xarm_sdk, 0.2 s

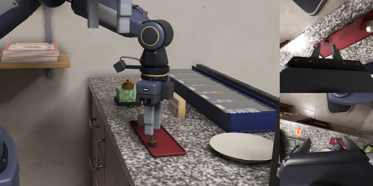R 305 -268 309, 0 0 -100, 0 100 0, 110. L 475 -177 54, 0 0 -100, 81 58 0, 37. Camera 10 -859 348, 51 82 -25, 85 -52 3
right.set_servo_cartesian([305.3, -268.2, 308.7, 179.9, 0.0, 179.9])
right.set_gripper_position(850)
left.set_servo_cartesian([475.5, -177.3, 54.3, 179.8, 0.0, 125.7])
left.set_gripper_position(290)

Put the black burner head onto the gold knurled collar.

right.set_servo_cartesian([305.5, -268.2, 308.7, 180.0, 0.0, 179.9])
left.set_servo_cartesian([476.6, -176.8, 34.5, 179.8, 0.2, 125.7])
left.set_gripper_position(264)
